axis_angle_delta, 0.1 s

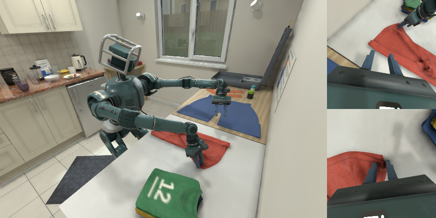R 633 -79 817, 38 -7 -92, -19 -98 -1, 25. L 629 228 962, 27 -64 -72, -92 -38 0, 39. Base. Camera 797 -615 1460, -51 70 -49, 82 57 -3

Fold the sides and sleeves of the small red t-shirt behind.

right position: 0.1 0.3 -0.4; rotation: -0.69 0.72 -0.05 0.4; gripper: 1.8
left position: 0.0 0.0 0.0; rotation: -0.47 -0.19 0.86 0.1
base: 0.0 0.0 0.0
